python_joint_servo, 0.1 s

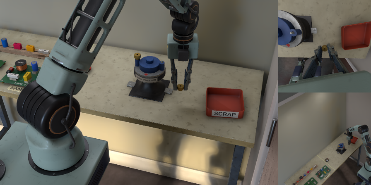R joints 27 39 5 98 -5 44 -35, 505 -206 100, -1 0 -100, 28 -96 0, 23. Torso joints 377. Base. Camera -527 -402 944, 72 24 -64, 30 -95 -2
arm.servo_j([0.476, 0.681, 0.095, 1.703, -0.095, 0.766, -0.613])
arm.gripper.move(0.023)
torso.move(0.377)
base.move(0.000, 0.000, 0.000)

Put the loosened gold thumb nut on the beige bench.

arm.servo_j([0.401, 0.725, -0.008, 1.709, -0.002, 0.712, -0.278])
arm.gripper.move(0.015)
